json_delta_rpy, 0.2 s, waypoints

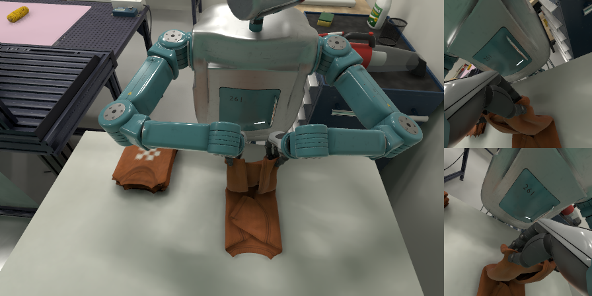R 361 -47 154, 1 0 -100, -92 38 -1, 3, tips 15 33 125, 25 49 125, 4 53 126. L 358 83 153, 1 0 -100, 91 42 1, 2, tips 12 -35 125, 17 -52 126, 3 -53 125. Base. Camera 820 -66 751, -64 -2 -77, -5 100 1

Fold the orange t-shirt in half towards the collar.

{"right": {"position": {"x": -3.1, "y": 0.1, "z": -0.2}, "rotation": {"roll": -0.1, "pitch": 0.4, "yaw": -0.4}, "grip": 0.00, "thumb": {"thumb_x": 2.7, "thumb_y": 24.2, "thumb_z": -8.5}, "index": {"index_x": -5.6, "index_y": -13.7, "index_z": -6.3}, "middle": {"middle_x": 0.9, "middle_y": -8.7, "middle_z": -4.4}}, "left": {"position": {"x": -3.0, "y": -0.9, "z": 0.8}, "rotation": {"roll": 0.0, "pitch": 0.2, "yaw": 0.0}, "grip": 0.00, "thumb": {"thumb_x": 5.6, "thumb_y": -24.1, "thumb_z": -8.7}, "index": {"index_x": 2.5, "index_y": 16.3, "index_z": -6.5}, "middle": {"middle_x": 1.0, "middle_y": 5.8, "middle_z": -2.6}}, "base": {"forward": 0.0, "left": -0.1, "turn_left": 0.0}}
